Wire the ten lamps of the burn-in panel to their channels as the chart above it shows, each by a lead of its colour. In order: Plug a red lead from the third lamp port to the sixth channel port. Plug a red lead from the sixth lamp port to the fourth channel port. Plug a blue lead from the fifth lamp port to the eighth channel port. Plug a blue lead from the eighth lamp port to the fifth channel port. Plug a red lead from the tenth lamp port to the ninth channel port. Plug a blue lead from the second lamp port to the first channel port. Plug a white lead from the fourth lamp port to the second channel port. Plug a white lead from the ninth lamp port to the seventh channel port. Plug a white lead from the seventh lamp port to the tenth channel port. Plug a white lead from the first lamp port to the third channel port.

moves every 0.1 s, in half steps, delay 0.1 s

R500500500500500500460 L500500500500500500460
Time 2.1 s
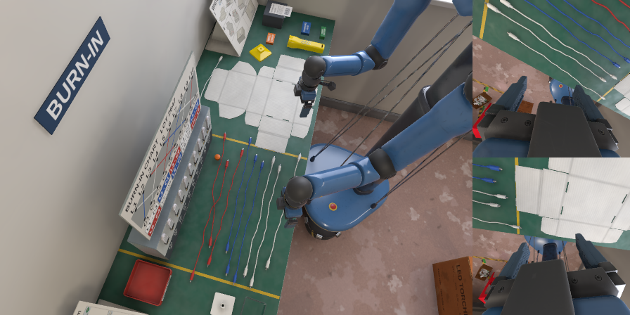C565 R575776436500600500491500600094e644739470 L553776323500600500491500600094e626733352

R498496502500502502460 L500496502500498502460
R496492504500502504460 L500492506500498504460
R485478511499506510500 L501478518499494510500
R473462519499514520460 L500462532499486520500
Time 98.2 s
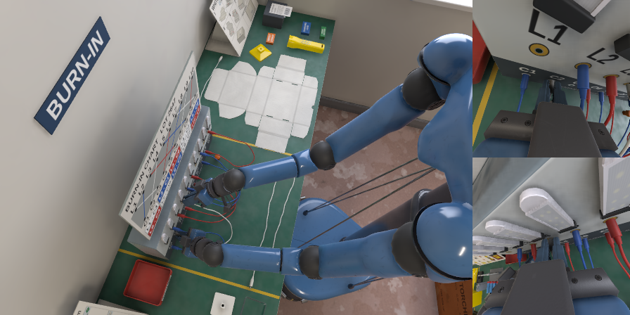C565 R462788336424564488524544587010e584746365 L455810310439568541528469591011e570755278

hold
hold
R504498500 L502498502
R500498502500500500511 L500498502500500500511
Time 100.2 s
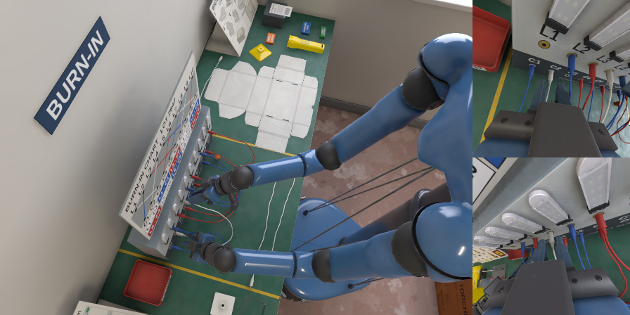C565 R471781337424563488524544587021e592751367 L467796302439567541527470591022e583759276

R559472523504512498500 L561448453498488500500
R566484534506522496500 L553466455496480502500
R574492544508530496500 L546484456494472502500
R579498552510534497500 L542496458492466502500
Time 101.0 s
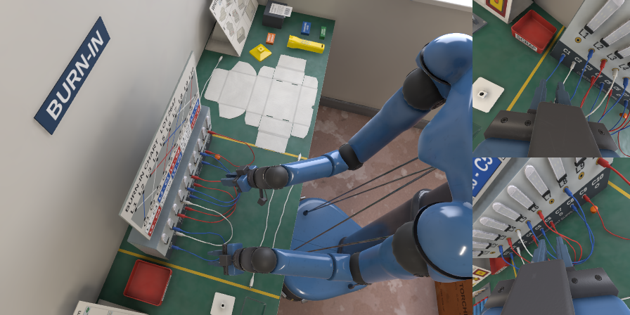C565 R503777356431567527560532573021e614759371 L489788283428569505486478597022e610762275

R581530549509538490500 L544520462490464497500
R580542546509538490500 L546528464490464497500
R580550546509538490500 L546532466492462498500
R580554544507538488500 L548534469492462498500
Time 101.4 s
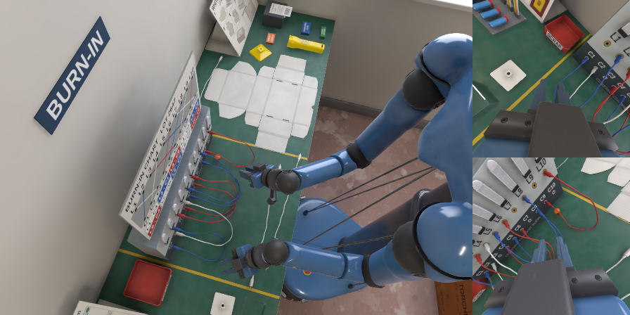C565 R520786367447569549580523555021e622761373 L500794276431570481459485590022e618761272

R580554540507538488500 L548534473492462496500
R578554536507538488500 L549536475492462494500
R578554534505538488500 L549536477494462496500
R576552532503536488500 L551536479494462496500
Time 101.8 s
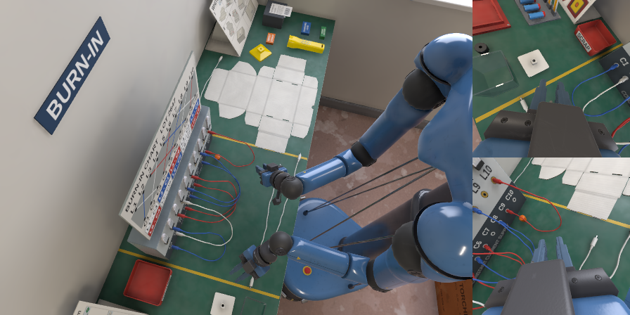C565 R537798376469570564594513531021e626761375 L511802270442570459435491576022e621760269

R577552528503536488500 L553534483494462494500
R571548526503536486500 L549530489494464492500
R563540525501536486500 L544526492494464492500
R545528520499532490500 L532520496496468494500
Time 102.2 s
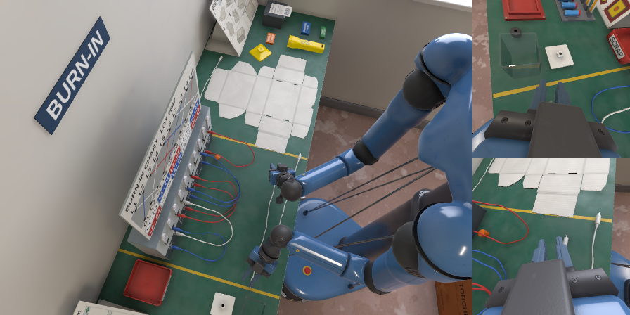C565 R553808382494571571600504504021e628762376 L522809268460571442416498555022e618760269

R525514515498522492500 L518510501498478496500
R512504509500514494500 L508502502498486496500
R504500504
hold
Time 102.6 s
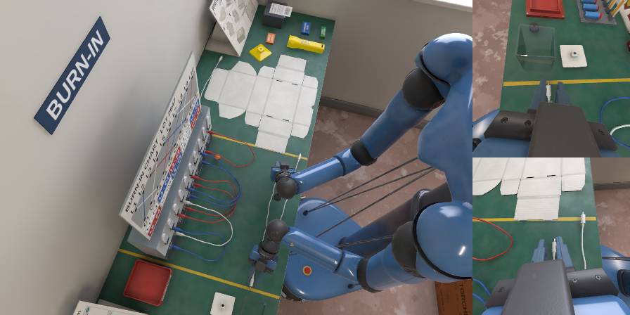C565 R556810384505571571600500492021e626761376 L524810268469570436411500545022e614761270

hold
R500502500 L500504500
R500510500 L500510502
R500522500 L500520502
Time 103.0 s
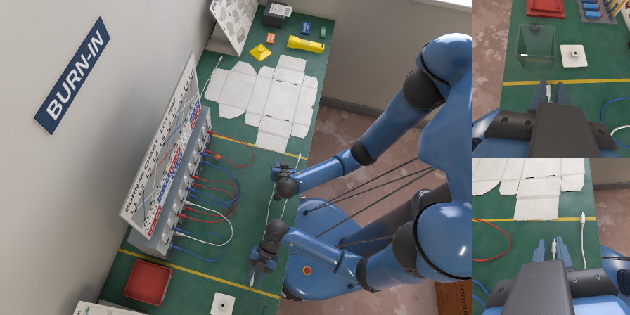C565 R557811385505571571600500493021e626761376 L524811268469571436411501545022e614761270

R500532500 L500532502
R500538500 L500538502
R500536500 L502536500
R500526500 L500524500
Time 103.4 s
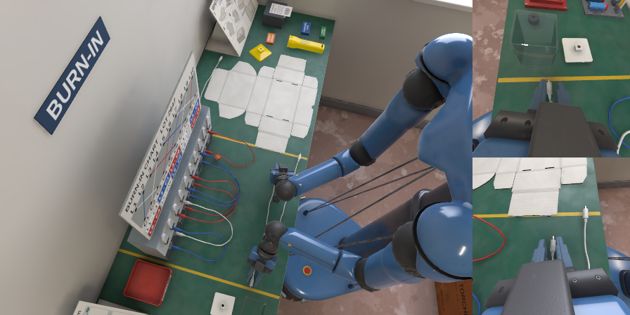C565 R556819385506570571600500493021e625761375 L524819268469570436411501545022e613761271

R500514500 L500512500
L500506500
hold
hold
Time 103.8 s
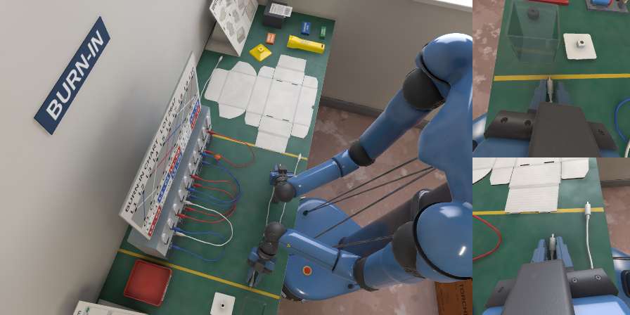C565 R556821385505571571600500493021e624761375 L524820268469571436411501545022e612761271

R502500500500500500478 L500498500502500500478
hold
R500500500
hold
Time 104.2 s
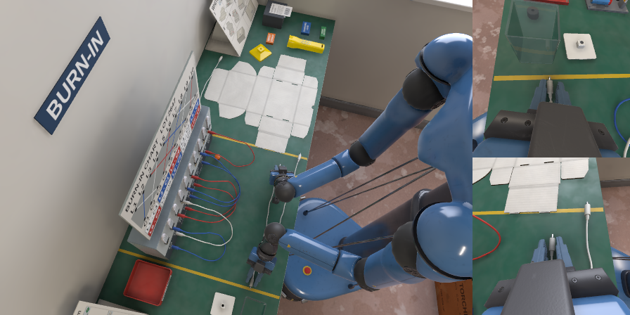C565 R556821385505571571600500493013e624761375 L524820268469571437411500545022e613761271

hold
hold
hold
hold
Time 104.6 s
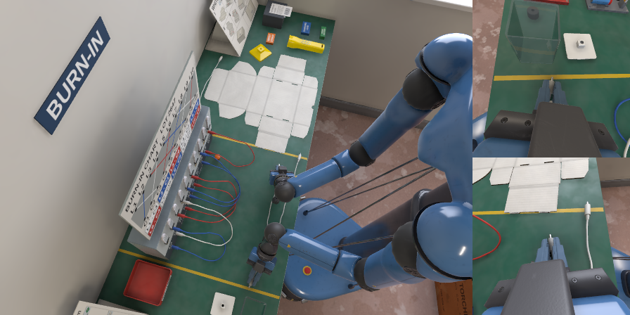C565 R556821385505571571600500493010e624761375 L524820268469571437411500545011e613761271

R500496500 L500496502
R500490500 L500490504
R496478500500498502500 L500478508500502502500
R488464501500492502500 L495466518500506502500
R473448509500482502500 L486456535502516504500
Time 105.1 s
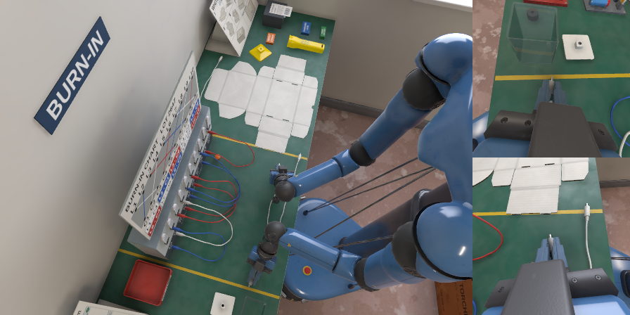C565 R556817384504571571600501494010e626761376 L524817270467571438411499546011e613761270

R461438518500474504500 L477450553504526504500
R453440525500468506500 L468454564504534506500
R448448529502464506500 L464462570504536506500
R444454529502462506500 L464468572506538506500
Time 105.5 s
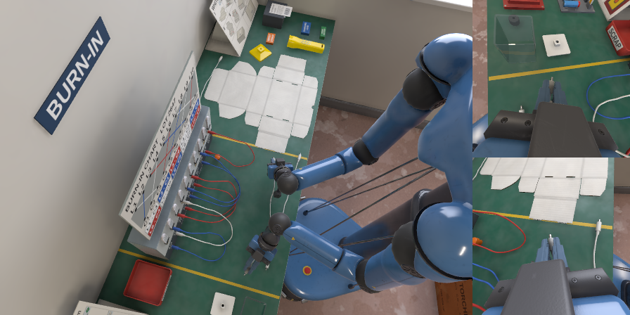C565 R547805389487571569599504515010e629762378 L518807282453571447423495563011e613761269

R445458525500462506500 L466472574508538506500
R445460521498462506500 L468474578508538506500
R443458519498462506500 L467474582508538504500
R443458517498464506500 L467474584508538504500
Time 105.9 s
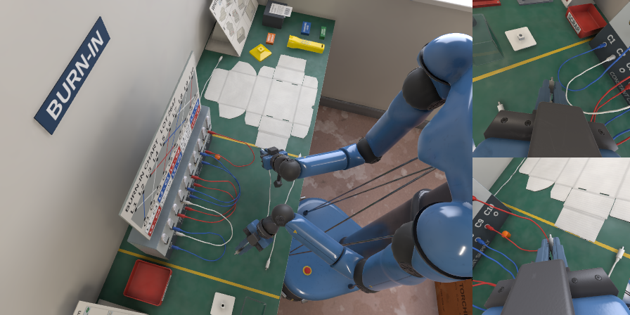C565 R534795394465571561590508543010e632762379 L510801298437570467444489582011e611761270

R441460515498464506500 L469472584508538504500
R441458511498462506500 L471472589510538505500
R441458509498462506500 L471472591510538503500
R440458507496462506500 L473474593508538502500
